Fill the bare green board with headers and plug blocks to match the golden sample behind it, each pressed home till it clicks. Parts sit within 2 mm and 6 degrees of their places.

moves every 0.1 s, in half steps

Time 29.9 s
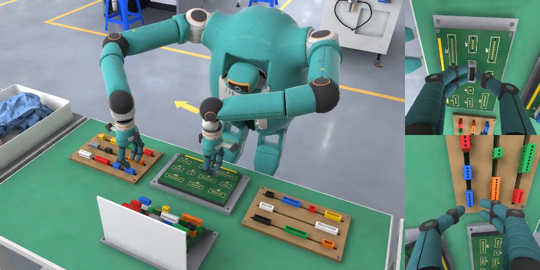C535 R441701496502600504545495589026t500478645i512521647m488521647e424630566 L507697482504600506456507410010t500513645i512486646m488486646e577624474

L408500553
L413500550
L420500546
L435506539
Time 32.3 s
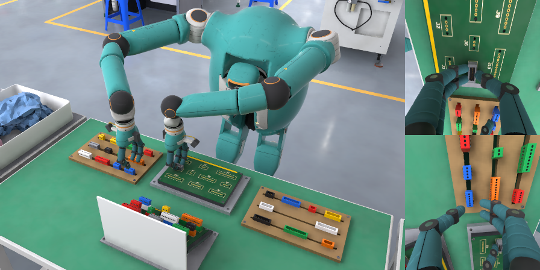C535 R441701496502600504545495589026t500478645i512521647m488521647e424630566 L480705496504600506456507410010t500513645i512486646m488486646e551631488

L500504500
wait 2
L500508500
L500514500
L500518500t500485494i500513495m500513495
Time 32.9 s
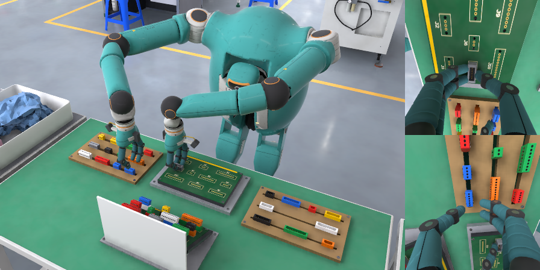C535 R441701497502600504545495589026t500478645i512521647m488521647e424630566 L480706496503600506456507410009t500512645i512486646m488486646e551631489

L500520500499500498500
L501520502
L501520502t500485493i500512496m500512496
hold
hold
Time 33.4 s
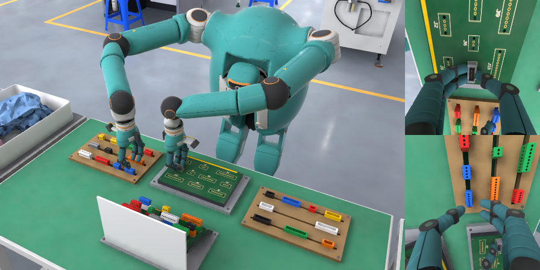C535 R441702497502600504545495589026t500478645i512521647m488521647e424630566 L480706496503600506456507410009t500512644i512485646m488485646e550632489

hold
L501510502t500489495i500509497m500509497
L501502502t500496499i500503499m500503499
L501500502t500501500i500499500m500499500
L501498502t500502500i500498500m500498500
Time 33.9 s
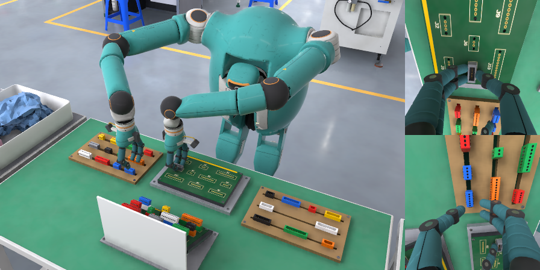C535 R441701496502600504545495589026t500478645i512521647m488521647e424630566 L480706496504600506456507410012t500514645i512484646m488484646e550631489

L501488502t500503499i500497500m500497500
L504474498t500503499i500496500m500496500
L526466485t500506500m500496500
L552470470i500497500
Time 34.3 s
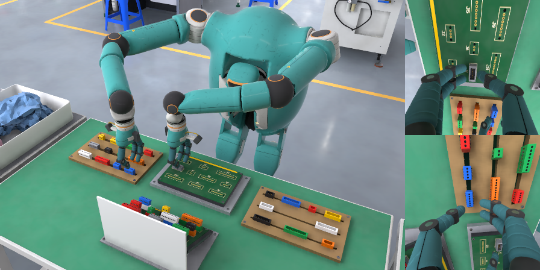C535 R440701496502600504545496589026t500478645i512521647m488521647e424630566 L484700494504600505456507410021t500519644i512481646m488481646e553628486

L574482456
L589496449500500500500t500502501
L592502447m500499500
L592500447500500500500
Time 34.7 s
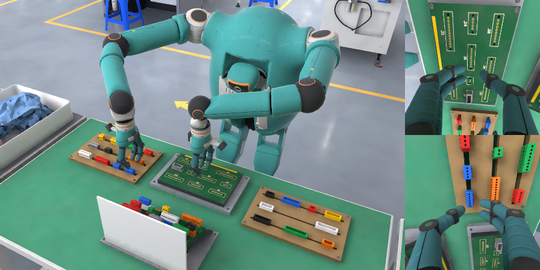C535 R441701496502600504545495589026t500478645i512521647m488521647e424630566 L504699483503600505456506410025t500522645i512480646m488479646e571625476

L592500447
L591502446
L591502446
L592502447
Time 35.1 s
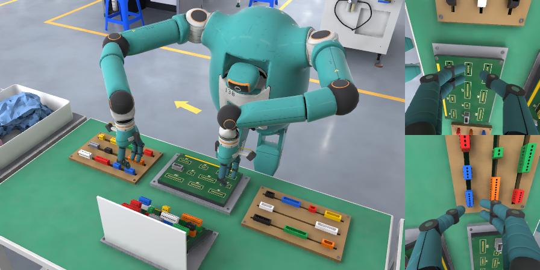C535 R441701496502600504545495589026t500478645i512521647m488521647e424630566 L524699471503600505456506410025t500522646i512480646m488479646e592624471

L592500447500500500500
L590500448
L586502448e574484505
L578504455
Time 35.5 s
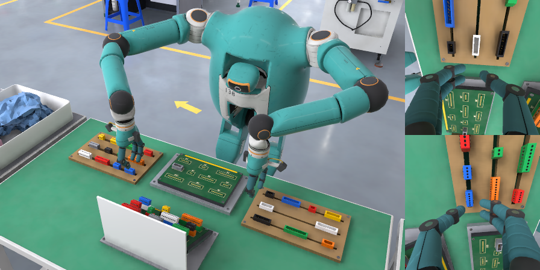C535 R441701496502600504545495589026t500478645i512521647m488521647e424630566 L544699460503600505456505410025t500522646i512480646m488479646e611621471

L560514463
L542526477498500501500
L521528488
L504522496
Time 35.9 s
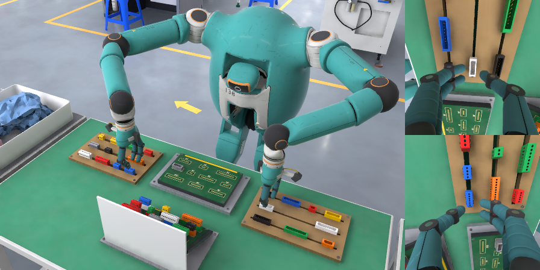C535 R441701496502600504545495589026t500478645i512521647m488521647e424630566 L552704456502600504456505410025t500522646i512480646m488479646e618622472

hold
L500504500
L500500500
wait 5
L500502500
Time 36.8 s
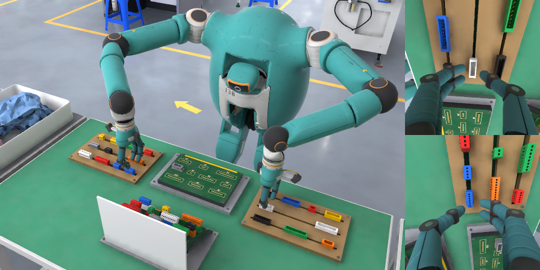C535 R441701496502600504545495589026t500478645i512521647m488521647e424630566 L552705456502600504456505410025t500522646i512480646m488479646e618623472

L500506500
L499508498
L499510498
L500510500
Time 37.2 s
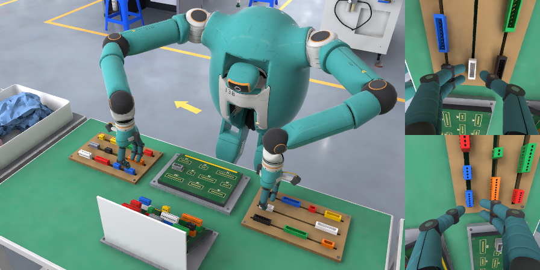C535 R441701496502600504545495589026t500478645i512521647m488521647e424630566 L551707456502600504456505410025t500522646i512480646m488479646e618624472

L501510502
L500510500
L500510500
L500510500
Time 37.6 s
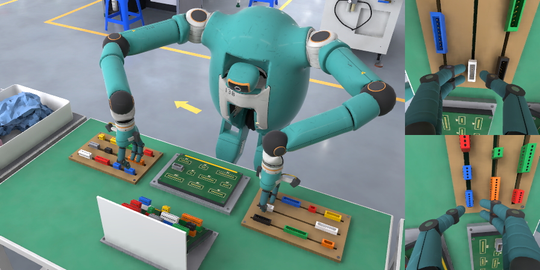C535 R441701496502600504545495589026t500478645i512521647m488521647e424630566 L551709456502600504456505410025t500522646i512480646m488479646e617625472

L500510500
L500508500
hold
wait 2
Lt500495500i500504500m500504500
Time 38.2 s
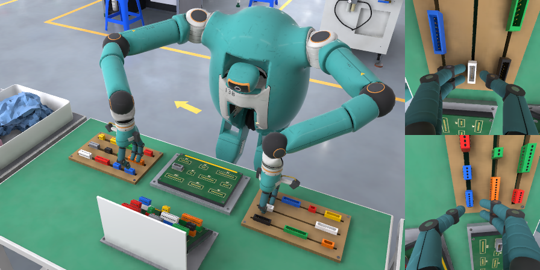C535 R441701496502600504545495589026t500478645i512521647m488521647e424630566 L551710456502600504456505410025t500522646i512480646m488479646e617626472

hold
Lt500495500m500504500
Lt500495500i500504500m500504500
Lt500495500i500504500m500504500
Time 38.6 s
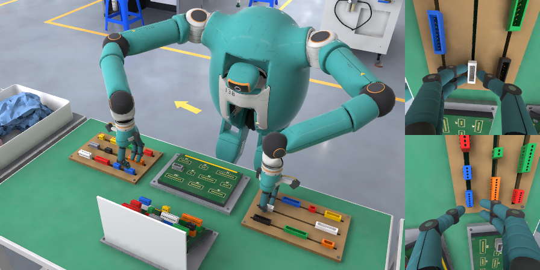C535 R441701496502600504545495589026t500478645i512521647m488521647e424630566 L551710456502600504456505410016t500516646i512483646m488483646e617626472

Lt500495500i500504500m500504500
Lt500499500i500499500m500501500
Lt500494497i500504498m500504498
Lt500488495i500508497m500508497
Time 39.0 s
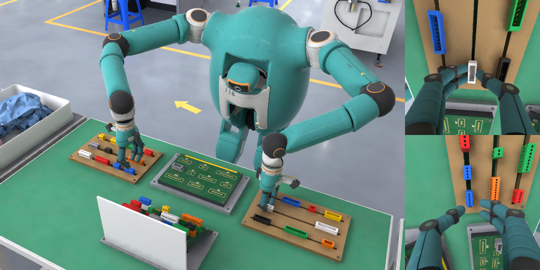C535 R441701496502600504545495589026t500478645i512521647m488521647e424630566 L551710456502600504456505410012t500514646i512484646m488485647e617626472

Lt500484492i500513495m500512495
hold
Lt500485493m500512496
hold
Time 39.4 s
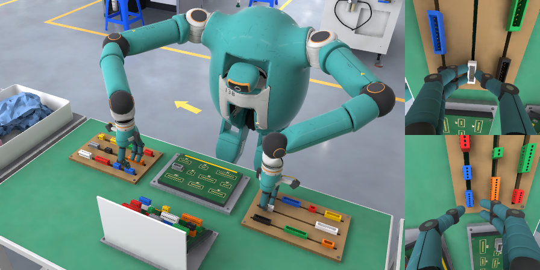C535 R441701496502600504545495589026t500478645i512521647m488521647e424630566 L551710456502600504456505410010t500512645i512485646m488485646e617626472

hold
L500488500m500512495
L499472503
L494450505
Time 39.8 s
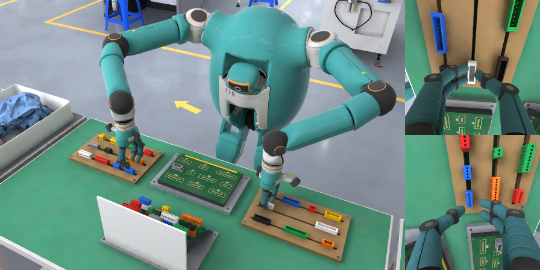C535 R441701496502600504545495589026t500478645i512521647m488521647e424630566 L551707456502600504456505410010t500512645i512485646m488485646e618624472

L483440515501502497500
L456452533
L433476554502500499500
L421490562
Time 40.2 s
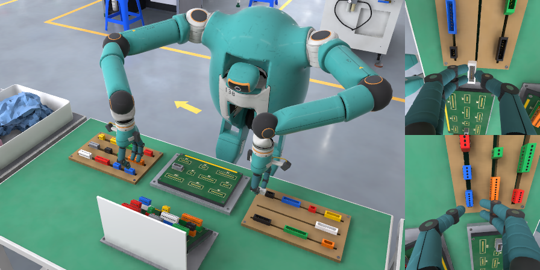C535 R441701496502600504545495589026t500478645i512521647m488521647e424630566 L542697463503600504455505411010t500512645i512485646m488485646e612621471

L421496562e426500495
L421500562
L419500562502500499500
L421500562
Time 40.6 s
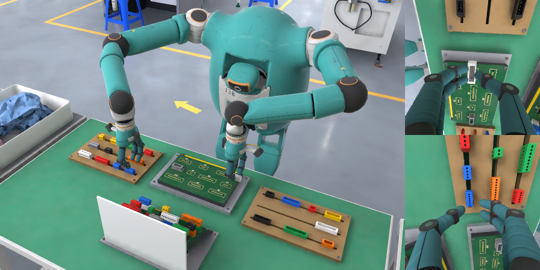C535 R441701496502600504545495589026t500478645i512521647m488521647e424630566 L525697476504600505456506411010t500512645i512485646m488485646e595622471

L420500564
L421500562501500502500
L419500562
L420500564
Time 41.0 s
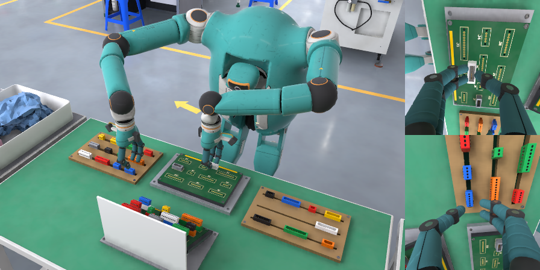C535 R441701496502600504545495589026t500478645i512521647m488521647e424630566 L507697490504600506456507411010t500512645i512485646m488485646e576624474

L421500562
L426500557500500500500
L435504553
L453516539
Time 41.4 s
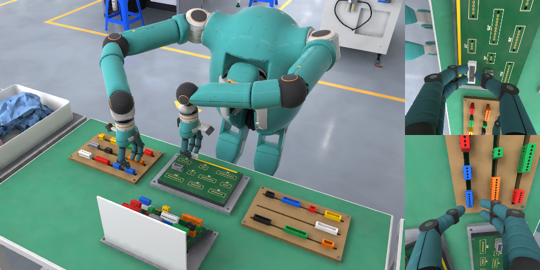C535 R441701496502600504545495589026t500478645i512521647m488521647e424630566 L490697503504600506456507411010t500512645i512485646m488485646e559626482

L470524524
L486526512
L495520503501500502500
L500512500
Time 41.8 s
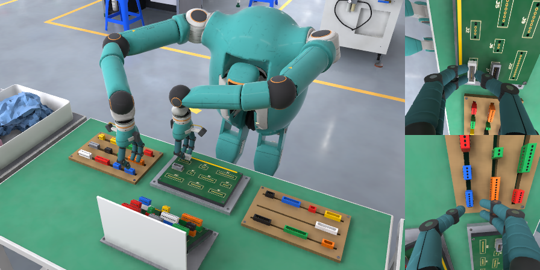C535 R441701496502600504545495589026t500478645i512521647m488521647e424630566 L486702506504600506456507411010t500512645i512485646m488485646e554629485

hold
hold
L500500500
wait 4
R498502501 L500502500
R496506500
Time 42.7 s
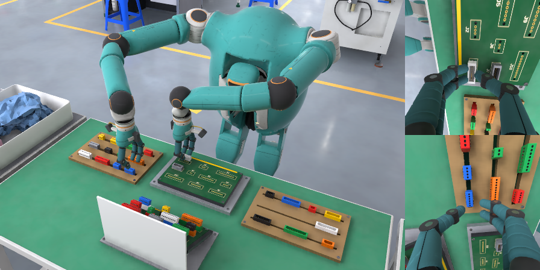C535 R441701496502600504545495589026t500478645i512521647m488521647e424630566 L486703506503600506456507411010t500512645i512485646m488485646e555629485

R496508500 L499506498500502500500
R496508500 L497510499
R495508498 L500512500
R495506498 L500510500
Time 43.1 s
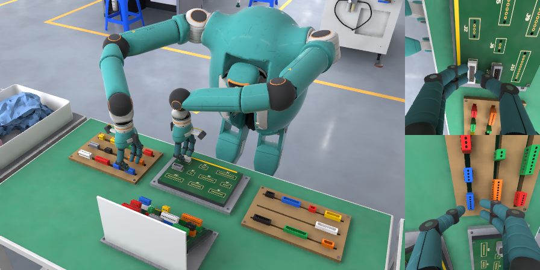C535 R439703496502600504545495589026t500478645i512521647m488521647e424631566 L486704506503600506455507411010t500512645i512485646m488486646e554630486

R495506498 L500510500t500486494i500513495m500512495
R495508498 L500508500
R496508500
R497508499
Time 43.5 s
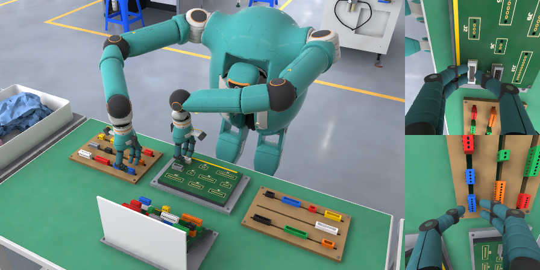C535 R439705496502600504545495589026t500478645i512521647m488521647e424632566 L486705506503600506455507411010t500512645i512485646m488486646e554631486

R497510499
R500510500
R500510500
R500508500
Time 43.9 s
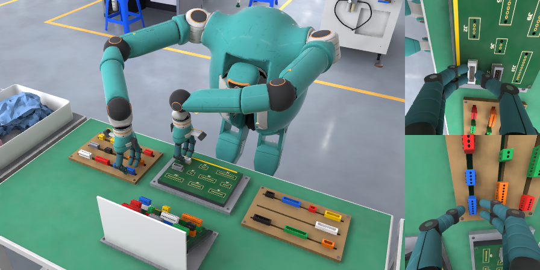C535 R438707496502600504545495589026t500478645i512521647m488521647e425633565 L486705506503600506455507411010t500512645i512486646m488486646e554631486

R500508500
R500510500
R500508500
hold
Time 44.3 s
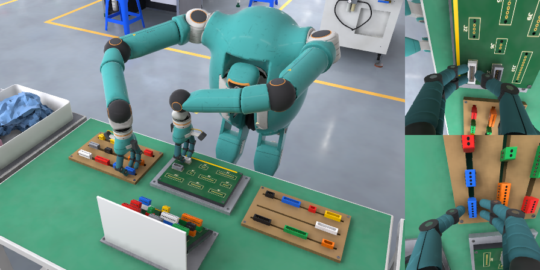C535 R438709496502600504545495589026t500478645i512521647m488521647e425634565 L486706506503600506455507411010t500512645i512486646m488486646e554631486

hold
Rt500503500i500496500m500496500 L500508500
Rt500504500i500495500m500495500 L500514500
L500518500
Rt500504500i500495500m500495500 L500520500
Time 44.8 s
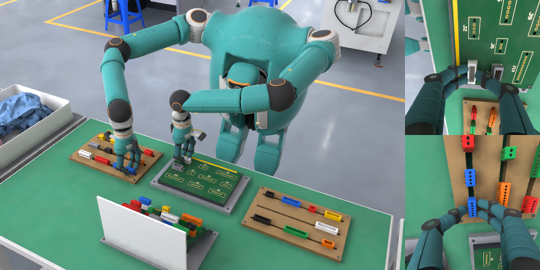C535 R438709496502600504545495589018t500482645i512516647m488516647e425634565 L486706506503600506455507411009t500512645i512486646m488486645e554631486

Rt500504500i500495500m500495500 L500520500
Rt500504500i500495500m500495500 L501520502t500485493i500512496m500511496
Rt500504500i500495500m500495500
Rt500503499i500498499m500498499
Rt500509496i500493497m500493497
Rt500514493i500489495m500489495
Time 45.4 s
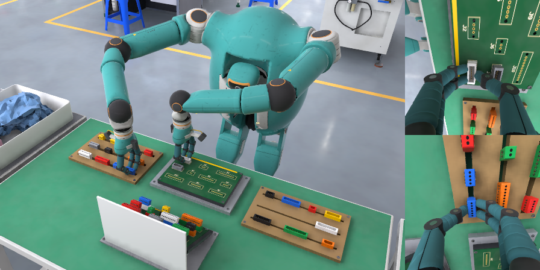C535 R439709496502600504545495589011t500485645i512513647m488513647e425634565 L486706506503600506455507411009t500511644i512485646m488485645e554631486

Rt500515493i500488495m500488495
Rt500515494i500487495m500487495
hold
R496498497
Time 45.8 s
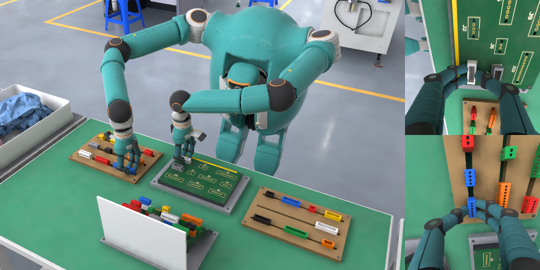C535 R438709496502600504545495589010t500486645i512512646m488512646e425634565 L486706506503600506455507411009t500511644i512485646m488485645e554631486

Ri500488495m500488495
hold
hold
L501510502t500493497i500506498m500506498
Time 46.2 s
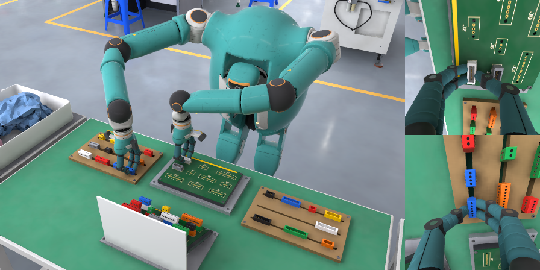C535 R438709496502600504545495589010t500486645i512512646m488512646e425634565 L486706506503600506455507411009t500512644i512485646m488485645e554631486

L501502502t500501500i500501500m500501500
L501502502t500501500i500498500m500498500
R499498498 L500500500t500502500i500497500m500497500
R499486498 L500488500t500502500i500496500m500496500
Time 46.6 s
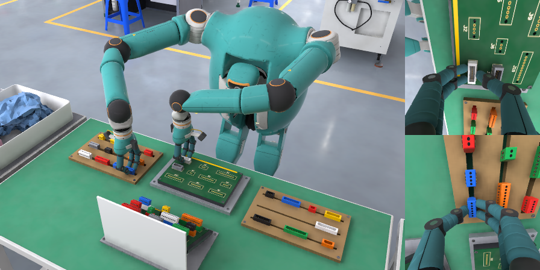C535 R438709496502600504545495589010t500486645i512512646m488512646e425634565 L486706506504600506455507411015t500515645i512483646m488483645e554631486

R499470498 L504474498t500503500i500496500m500496500
R499448498500500500500 L525468483i500499500m500499500
R506434504 L550472466t500504500i500499500m500499500
R538440510502500499500e496464502 L572482451t500504501i500499501m500499501
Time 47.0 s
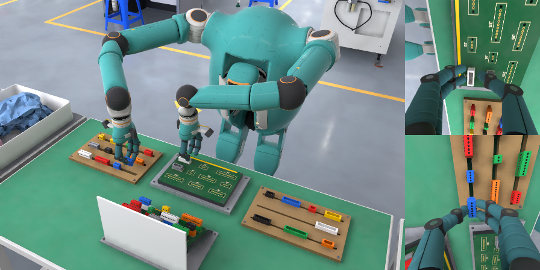C535 R440696496502600504545496589010t500486645i512512646m488512646e424629566 L493699501503600506455506411020t500518645i512481646m488481645e560627481

R575458516 L584496445t500504501
R593478521 L590502442e587486463
R598494523502500499500 L587500441499500498500t500502500i500499500m500499500
R601502523504500498500 L587500441
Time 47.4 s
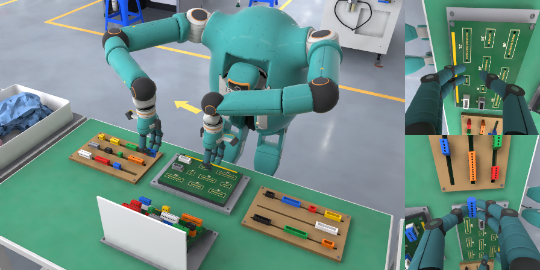C535 R460692501502600505545495589010t500486645i512512646m488512646e425625565 L513699488503600505455506411025t500522646i512479647m488480646e580623473

R601502523 L587504441
R596500522 L587502441500500500500
R585502518 L587502441
R568508515504500498500 L587500441
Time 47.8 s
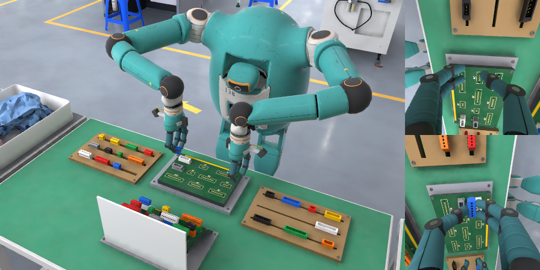C535 R480692505502600506545494589010t500486645i512512646m488512646e429627558 L533699475503600505455506411026t500522645i512479646m488479646e600622470

R551514513 L587500441
R526518507 L587500441
R508520503 L587502441500498500500
R500514500 L585502442e570484514
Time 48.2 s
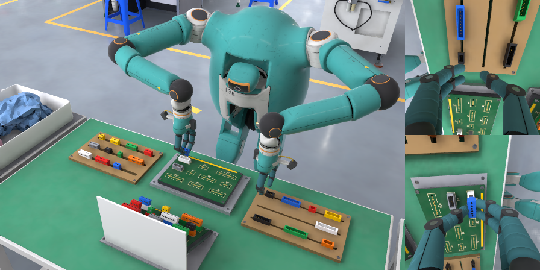C535 R485696507503600507545493589010t500486645i512512646m488512646e431630555 L552699463503600505456506411026t500522645i512479646m488479646e618620472

Re498496501 L587502441
L589500440
L587500441497500499500
L589504440
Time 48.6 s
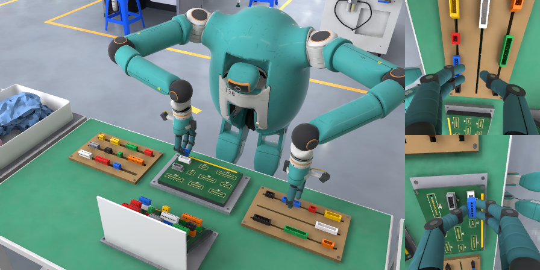C535 R485696507503600507545493589010t500486645i512512646m488512646e431629555 L572699450503600505456505411026t500522645i512479646m488479646e632617477

L585500442
L583500443
L575504449
L558514460
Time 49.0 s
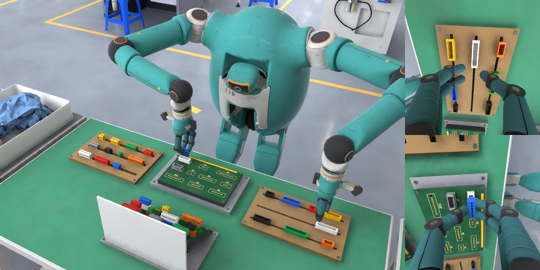C535 R485696507503600507545493589010t500486645i512512646m488512646e431629555 L589700438503600505456505411026t500522645i512479646m488479646e640617481

L538524474
L521528488
L506522495
L500514500
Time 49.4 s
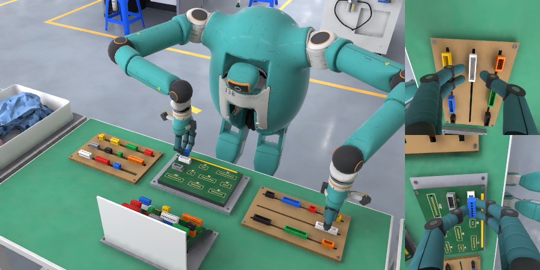C535 R485696507503600507545493589010t500486645i512512646m488512646e431629555 L593704435503600505456506411026t500522645i512479646m488479646e641619481

hold
hold
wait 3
R503502501
hold
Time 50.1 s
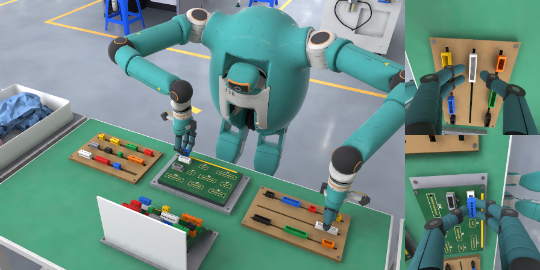C535 R485696507503600507545493589010t500486645i512512646m488512646e431629555 L593705436503600504456505411026t500522645i512479646m488479646e641619481

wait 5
R500502500
R500504500 L502504499
R499506503498500501500 L502508499
R499508503 L500510500
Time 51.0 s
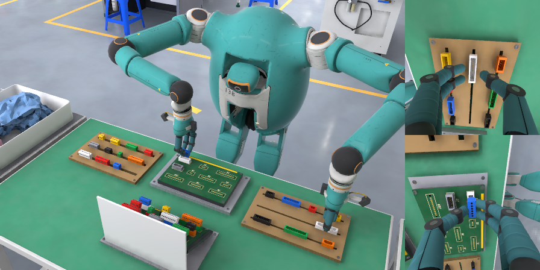C535 R485697507503600506545493589010t500486645i512512646m488512646e431630555 L593706436503600504456505411026t500522645i512479646m488479646e641620481

R501510502 L500508500
R500510500 L500510500
R500510500 L500510500
R500510500 L500510500
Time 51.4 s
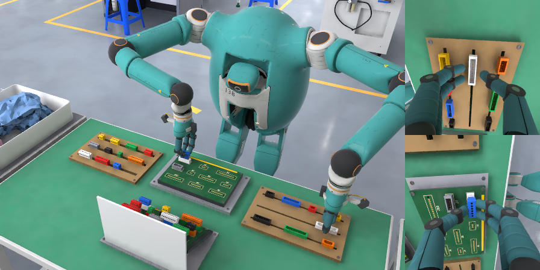C535 R485699507502600506545494589010t500486645i512512646m488512646e431631555 L593708436503600504456505411026t500522645i512479646m488479646e640621480

R500510500 L502510499
R501514502 L500510500
R501508502 L500506500
hold
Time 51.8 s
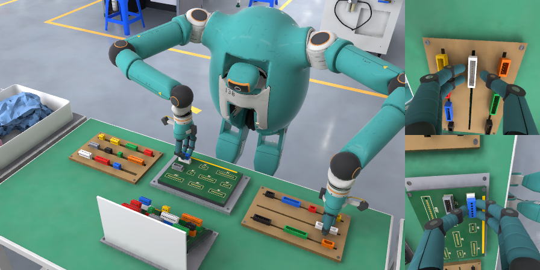C535 R485701507502600506545494589010t500486645i512512646m488512646e431632555 L593710436503600504456505411026t500522645i512479646m488479646e640622480

hold
R500502500
hold
R500506500 Lt500495500i500505500m500504500
R500512500
R500516500 Lt500495500
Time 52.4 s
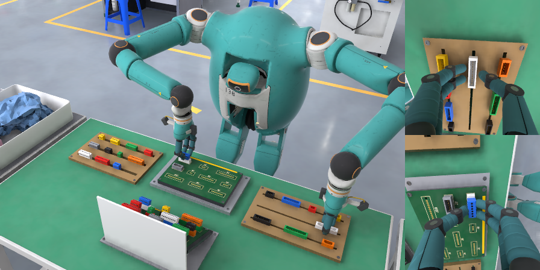C535 R485701507502600506545494589009t500486645i512512646m488512646e431632555 L593710436503600504456505411020t500519645i512482647m488481646e640622480

R501520502 Lt500495500i500505500m500504500
R499520503500500500500 L499502498t500495500i500505500m500504500
R499520503 Lt500495500i500505500m500504500
Lt500501500i500500499m500504500
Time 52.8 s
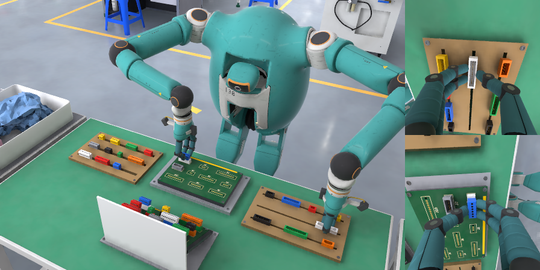C535 R485702507502600505545495589009t500486644i512513646m488513646e431632555 L593710436503600504456505411012t500515646i512486647m488485647e640622480

Lt500495498i500504498m500503499
Lt500488495i500509497m500507497
Lt500483492i500513495m500510495
hold
Lm500511496
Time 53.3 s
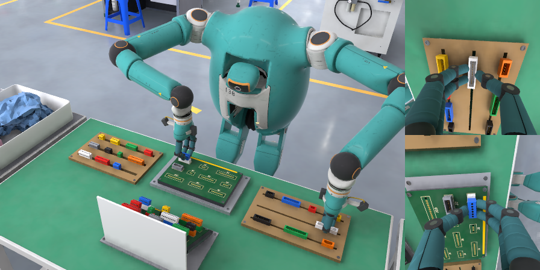C535 R485702507502600505545494589009t500486644i512513646m488513646e431633555 L593710436503600504456505411010t500513645i512486646m488486646e640622480

hold
L498498496
hold
hold
hold
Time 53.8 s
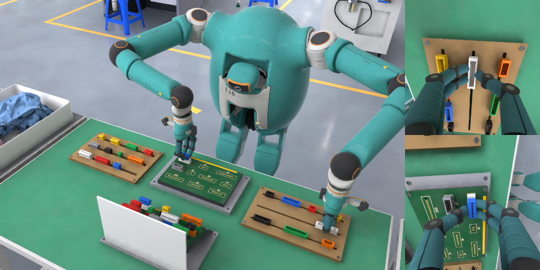C535 R485702507502600505545495589009t500486644i512513646m488513646e431633555 L593710435503600504456505411010t500513645i512486646m488486646e640622480

R499510503t500507497i500494498m500494498 L499484498
R499502503t500501500i500499500m500499500 L499466498
Rt500499500i500501500m500501500 L497444499e508468507
R501502502t500498500i500503500m500503500 L493430504e506462508
